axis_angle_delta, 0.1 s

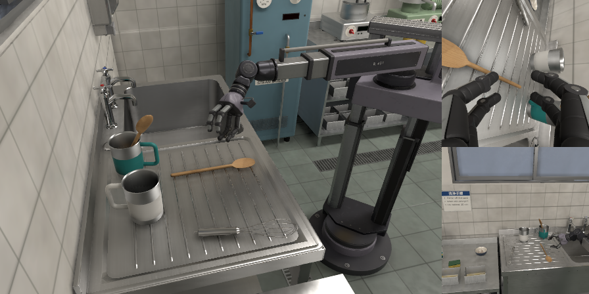R 706 -436 123, 82 5 -57, 56 -24 79, 46, tips 18 -31 147, 18 30 147, -18 31 147, -18 -31 147. Camera 1510 76 736, -69 -44 -57, -53 85 -1

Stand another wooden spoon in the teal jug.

position: -1.7 1.7 -1.4; rotation: -0.84 0.40 0.36 9.7; gripper: 4.6; thumb: 0.0 0.0 0.0; index: 0.0 -0.1 0.0; middle: 0.0 0.0 0.0; ring: 0.0 0.0 0.0
